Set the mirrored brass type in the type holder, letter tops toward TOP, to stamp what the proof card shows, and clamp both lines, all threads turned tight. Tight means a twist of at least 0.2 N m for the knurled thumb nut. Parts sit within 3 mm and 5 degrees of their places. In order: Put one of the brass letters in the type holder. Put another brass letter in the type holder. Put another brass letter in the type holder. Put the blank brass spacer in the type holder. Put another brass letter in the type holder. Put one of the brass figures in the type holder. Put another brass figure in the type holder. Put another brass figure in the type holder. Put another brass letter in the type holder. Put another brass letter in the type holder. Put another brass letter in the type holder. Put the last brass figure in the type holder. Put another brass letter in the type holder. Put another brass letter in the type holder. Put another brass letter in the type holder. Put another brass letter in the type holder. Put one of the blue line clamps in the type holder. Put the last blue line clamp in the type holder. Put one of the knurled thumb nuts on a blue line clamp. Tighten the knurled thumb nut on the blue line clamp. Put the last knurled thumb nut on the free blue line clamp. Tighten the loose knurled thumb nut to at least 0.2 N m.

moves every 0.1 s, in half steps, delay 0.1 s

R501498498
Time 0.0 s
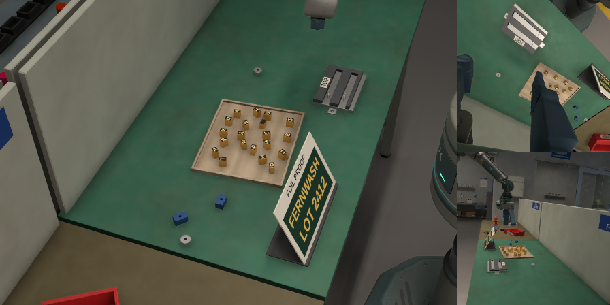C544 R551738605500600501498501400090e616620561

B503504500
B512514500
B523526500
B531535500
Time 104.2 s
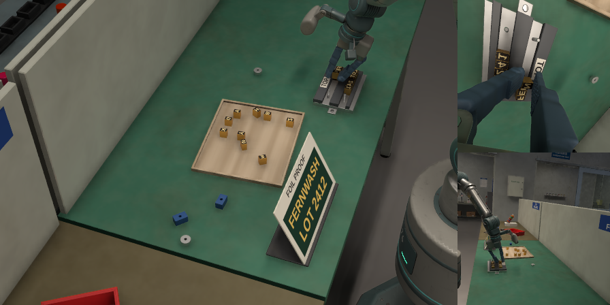C544 R566794625473596510411471535018e616671555

R502510501
R502506501
R504506501
R504504499
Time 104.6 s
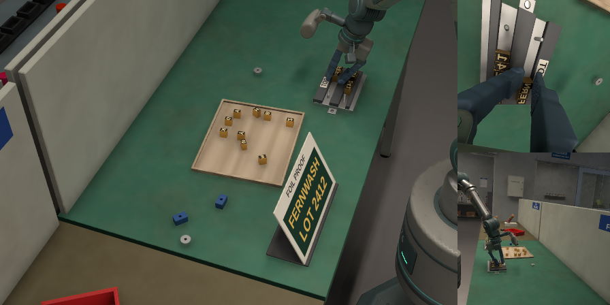C544 R566796626473596510411471535018e616672556

hold
hold
hold
R502498499500500500510
R502498499500500500503
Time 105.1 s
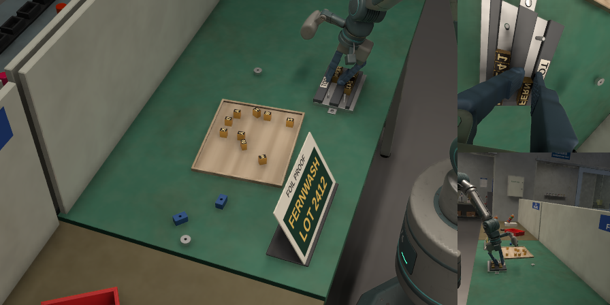C544 R566797626473596510411471535018e616672557

R502496499
R501492498
R499488498
R499480498
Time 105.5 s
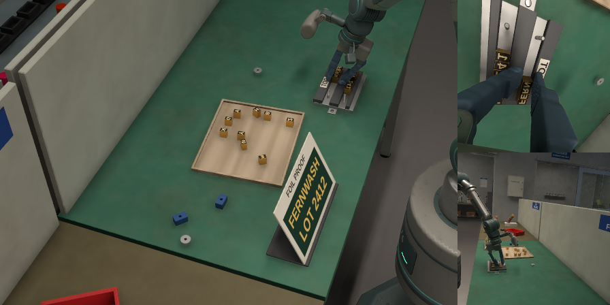C544 R566796626473596510411471535021e616672556

R499468496502500499505
R496454493
R484452478
R465460456500498500500
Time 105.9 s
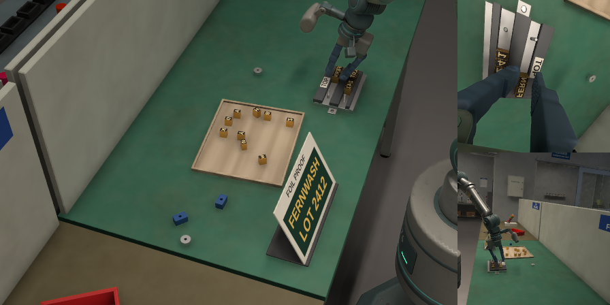C544 R564788624473596511411471535026e618669551

R447474436
R437484422500498500500
R434492416498498501500
R432496417498496501500
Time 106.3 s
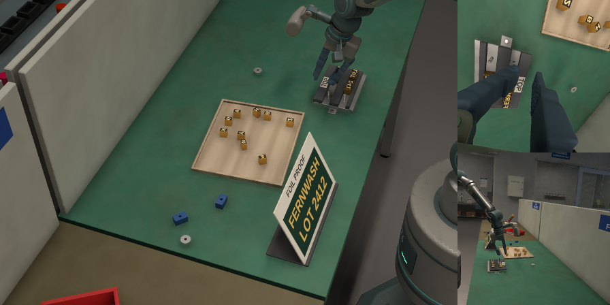C544 R552785610474596510410472534026e616667543

R434502418
R432506417501498502500
R440514425501498502496
R453526440
